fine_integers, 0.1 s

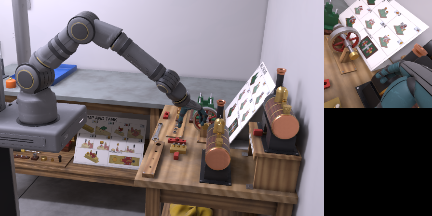R 600 86 128, -4 18 -98, 89 46 4, 73, tips 13 -3 104, 20 82 105, 5 82 105. Base. Camera 654 -1158 636, -12 93 -34, 99 14 4
59979,8610,12798,-15574,-25707,-1960,7310,1268,-346,10434,2036,8250,10547,524,8199,10547,0,0,0

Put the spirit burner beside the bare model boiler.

57230,7268,8611,-17833,-20651,-4885,7262,1280,-399,10415,2024,8170,10545,517,8269,10531,14,8,1
